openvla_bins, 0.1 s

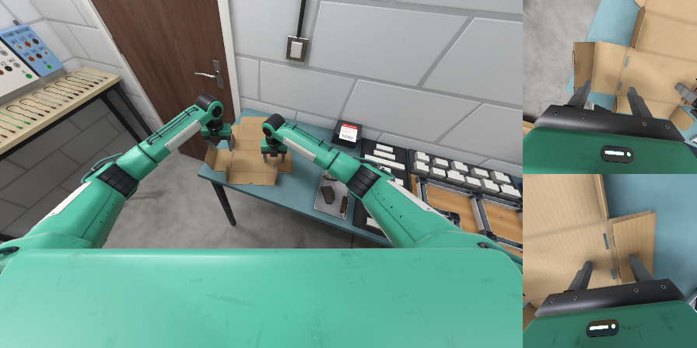R 61 -66 831, 6 56 83, 100 1 -8, 70. L -177 -116 776, 1 56 83, 100 2 -3, 69. Base. Head 0 56. Camera 671, 0 -56 -83

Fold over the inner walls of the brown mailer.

128 128 128 128 128 128 162 121 133 136 128 128 128 161 128 128 128 128 128
